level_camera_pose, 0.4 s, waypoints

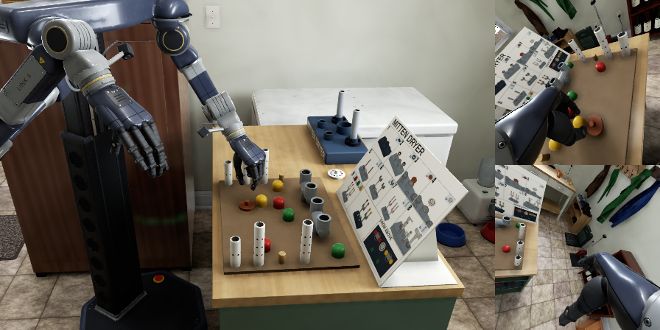R -202 387 731, 0 100 0, 86 0 -52, 96, tips 15 -12 123, 21 106 124, 4 106 125, -13 107 122, -28 104 102. L 5 665 1104, 0 100 0, -77 0 64, 14, tips 15 -26 124, 15 -68 126, 6 -43 74, -10 -40 66, -21 -40 59. Base. Camera 756, 0 48 88, 100 -1 0
R450597433500600500586500448096t500500500i500500500m500500500r500500500l500500500 L501666526500600500423500564014t500500500i500500500m500500500r500500500l500500500 B500500500

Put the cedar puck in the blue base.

L501669526500600500423500564014t500501500r500500499
